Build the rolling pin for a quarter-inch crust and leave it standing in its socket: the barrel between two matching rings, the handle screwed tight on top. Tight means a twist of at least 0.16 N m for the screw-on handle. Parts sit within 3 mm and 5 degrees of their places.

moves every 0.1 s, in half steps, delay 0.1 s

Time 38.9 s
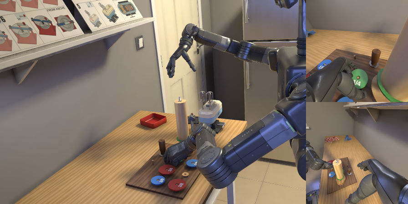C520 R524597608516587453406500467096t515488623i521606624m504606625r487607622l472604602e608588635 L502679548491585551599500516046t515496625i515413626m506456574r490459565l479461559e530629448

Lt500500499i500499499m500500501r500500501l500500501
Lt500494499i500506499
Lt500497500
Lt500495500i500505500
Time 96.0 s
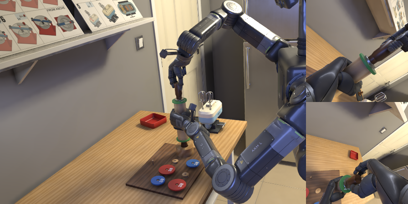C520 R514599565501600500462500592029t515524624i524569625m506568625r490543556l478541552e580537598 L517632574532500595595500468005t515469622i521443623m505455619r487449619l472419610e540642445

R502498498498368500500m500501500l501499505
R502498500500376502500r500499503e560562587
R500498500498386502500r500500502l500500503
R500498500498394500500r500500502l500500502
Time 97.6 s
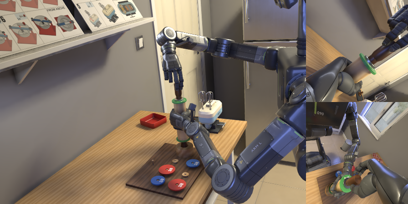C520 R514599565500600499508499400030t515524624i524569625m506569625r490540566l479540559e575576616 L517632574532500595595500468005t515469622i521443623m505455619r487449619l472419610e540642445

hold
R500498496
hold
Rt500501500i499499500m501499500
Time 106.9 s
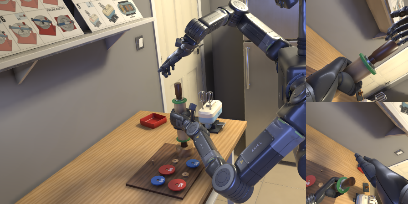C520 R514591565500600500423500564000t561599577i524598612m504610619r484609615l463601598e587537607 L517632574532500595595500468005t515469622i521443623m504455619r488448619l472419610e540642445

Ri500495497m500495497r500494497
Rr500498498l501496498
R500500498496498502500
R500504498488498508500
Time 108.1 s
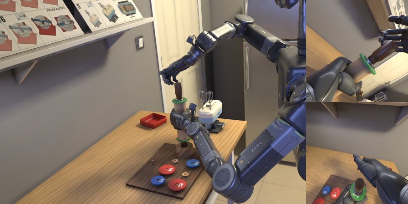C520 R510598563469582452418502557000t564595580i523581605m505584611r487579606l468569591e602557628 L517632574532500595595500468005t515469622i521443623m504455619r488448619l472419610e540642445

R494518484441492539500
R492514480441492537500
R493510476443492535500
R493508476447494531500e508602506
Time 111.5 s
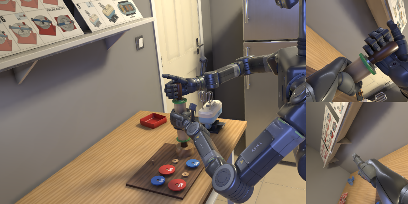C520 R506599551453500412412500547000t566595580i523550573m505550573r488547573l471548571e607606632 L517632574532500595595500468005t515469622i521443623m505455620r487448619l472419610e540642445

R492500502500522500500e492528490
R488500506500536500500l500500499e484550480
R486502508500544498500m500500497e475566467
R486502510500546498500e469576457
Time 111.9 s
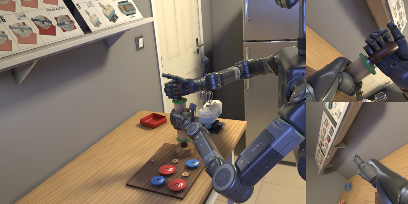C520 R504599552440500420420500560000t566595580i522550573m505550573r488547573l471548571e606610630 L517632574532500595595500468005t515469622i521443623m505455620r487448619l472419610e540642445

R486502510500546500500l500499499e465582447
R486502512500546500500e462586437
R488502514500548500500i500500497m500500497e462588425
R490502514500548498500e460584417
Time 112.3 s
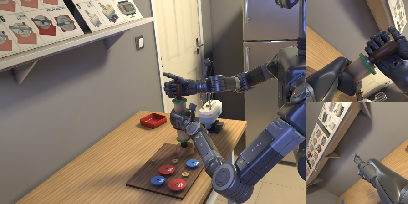C520 R500599555420500440440500580000t566595580i522549572m505550573r488546573l471547570e600624622 L517632574532500595595500468005t515469622i521443623m505455620r487448619l472419610e540642445

R492502514500548498500 Lm500503498
R492502516500548498500i500500497m500500497
R494502516502548500500l500500498
R494502516502548500500r500500497
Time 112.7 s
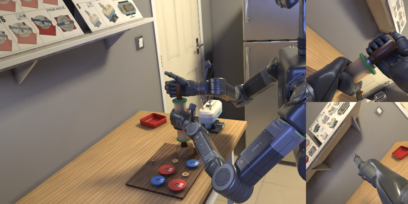C520 R498599560406500466466500594000t566595580i522549572m505549572r488546573l471547570e593636608 L517632574533500595595500467005t515469622i521443623m504455620r487448619l472419610e540642445

R496502516500548500500i500500497e451514439
R498502516500548500500m500500497e454514435
R500502516500548500500i500500497r500500497e462524423
R500504512500544500500m500500497e472530417
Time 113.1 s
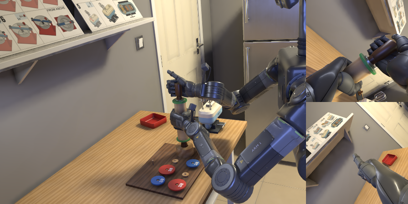C520 R497599565400500495495500600000t566595580i522549572m505549572r488546572l471547570e585640597 L517632574533500594594500467005t515469622i521443623m504455620r487448619l472419610e540642445

R500504506500530500500r500500497e483522442
Ri500500497m500500497
hold
Rr500500497
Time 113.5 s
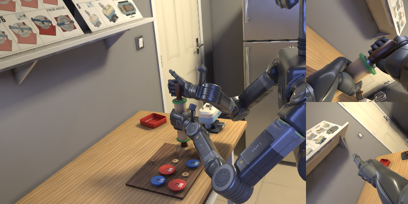C520 R497599567400500510510500600000t566595580i522548571m505548572r488545572l471547570e581644587 L517632573533500594594500467005t515469622i521443623m504455620r487448620l472419610e540642445

R500504498m500500496
Ri500500497 Lt501478493i499510497m500503498
Ri500501503m500501503r500501503l500501503 Lt500490498i500504499m500501499r500501500
Ri500509520m500510523r500510520l500506510 Lt500501500i500499500m500499500r500499500
Ri501524530m500525534r499526531l499514517 Ll500499500
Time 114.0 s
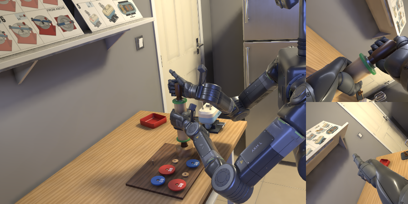C520 R498599567401500510510500599000t566595580i522548571m505548572r488545572l471547570e581644587 L517632573533500595595500467005t515469622i521443623m504455620r487448620l472419610e540642445

Ri501530527m500531532r499532528l498518517 Lt500501500i500499500m500498500r500498500
Ri501523514l498512509 Lt499501500i500499500m500498500r500498500
Rt499501500i500513505m500513506l498508504 Lt499502500i500497500m500496500r500496500l500495500
Rm500508502r499503501l499505502 Lt499511501i500488501m500487503r499484501l500490499
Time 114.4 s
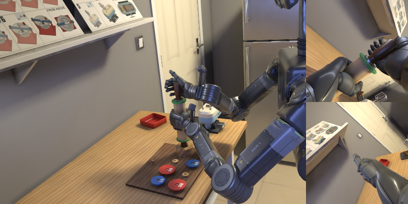C520 R498600567401500511511500599000t565595580i523575603m505576609r487575605l469564589e581644586 L516632573532500595595500468012t515473623i521439624m504452620r487446620l472418610e540642445

Rt498501500 Lt500519501i500479501m500476504r500478502l500487497
Lt500521502i500472500m500472505r499476502l499487495
Lt500520501i500479500m500473503r500479501l500492496
Lt500518500i500484500m500474501r501483501l501492496
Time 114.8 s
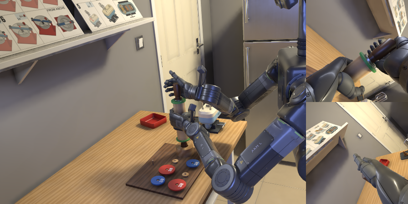C520 R497600567401500511511500599000t564596580i523580605m505584611r487578606l468569591e581644586 L516632573532500595595500468041t515486624i521424625m504435623r487428621l472406608e540642445

Lt500514499m500479500r501483499
Lt500507500i500494501m500486500r501487499l500494497
Lt500501500i500497500
Rt501500500 Lt500498500m500498500l500499499
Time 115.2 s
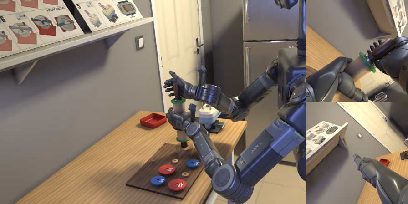C520 R497600567401500511511500599000t563596580i523580605m505584611r486578606l468569591e581644586 L516632573532500595595500468091t515508624i521402625m504402625r487403622l472397603e540642445

hold
R514496504e510508496 L496498484
R530492513e524520495 L489498460t502500500
R551484525500500500500e536524507 L478496429t501500500
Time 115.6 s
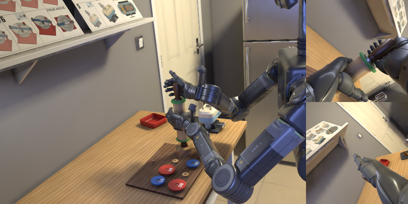C520 R498600567401500511511500599000t565596580i523580605m505584611r486578606l468569591e582644586 L516632573532500595595500468090t515506624i521401625m504401625r488400621l473399604e540642444

R569476538e539516527 L470494407l499497499
R573472554e543504547 L462490397t499500500l499498499
R570470568e547496559 L458488397l499500500
R558470577e546490563 L462486415l500502501
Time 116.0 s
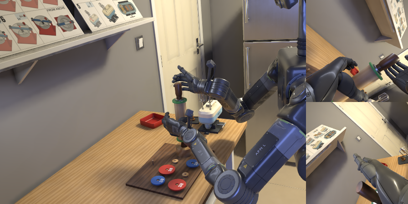C520 R509596574401501511511500599000t564596580i523580605m505584611r486578606l468569591e589647590 L510631557531500595595500469090t516506624i521401625m504401625r488400621l472397603e539638429

R546470577e545486561 L470488437l500503502
R534474567 L481490464
R525480551
R515488528
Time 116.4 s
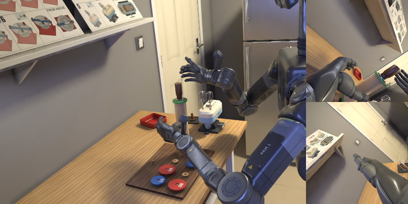C520 R518591588401500511511500599000t564596580i523580605m505584611r486578606l468569591e598645602 L504629544532500595595500468090t515506624i521401625m504400625r488400621l472400605e539632418

hold
hold
hold
R502498500
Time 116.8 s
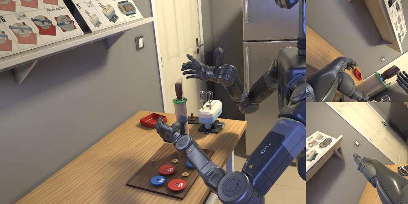C520 R520590592401500511511500599000t564596580i523580605m505584611r486578606l468569591e600644604 L504629544532500595595500468090t515506624i521401625m504400625r488400621l472400605e539631418

hold
L502500500
hold
hold
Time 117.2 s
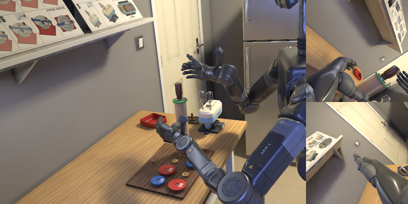C520 R520590592401500511511500599000t564596580i523580605m505584611r486578606l468569591e600644604 L504630544532500595595500468090t515506624i521401625m504400625r488400621l472400605e539632418

L502498500
hold
hold
hold
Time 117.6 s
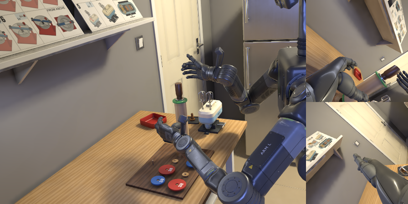C520 R520590592401500511511500599000t564596580i523580605m505584611r486578606l468569591e600644604 L504630544532500595595500468090t515506624i521401625m504400625r488400621l472400605e539632418

hold
hold
hold
hold
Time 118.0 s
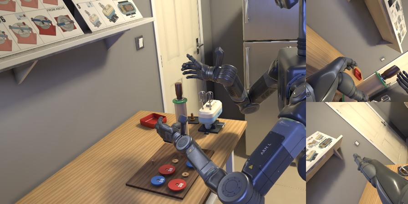C520 R520590592401500511511500599000t564596580i523580605m505584611r486578606l468569591e600644604 L504630544532500595595500468090t515506624i521401625m504400625r488400621l472400605e539632418

done
